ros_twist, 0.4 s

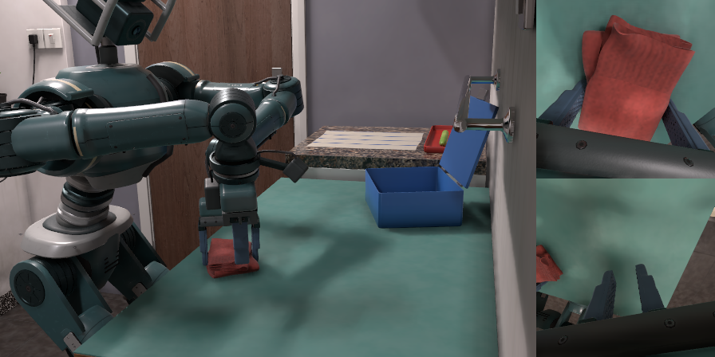R 471 -365 144, -7 19 -98, 41 -89 -21, 26. L 334 -101 13, -1 -1 -100, -90 -43 1, 88. Base. Camera 800 -1139 469, -33 91 -25, 94 34 -4

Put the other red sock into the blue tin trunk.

right_twist: {linear: {x: 0.000, y: 0.000, z: 0.000}, angular: {x: 0.00, y: 0.00, z: 0.00}}
right_gripper: {position: 0.026}
left_twist: {linear: {x: 0.003, y: -0.004, z: 0.000}, angular: {x: -0.01, y: 0.00, z: 0.00}}
left_gripper: {position: 0.070}
cmd_vel: {linear: {x: 0.000, y: 0.000}, angular: {z: 0.000}}
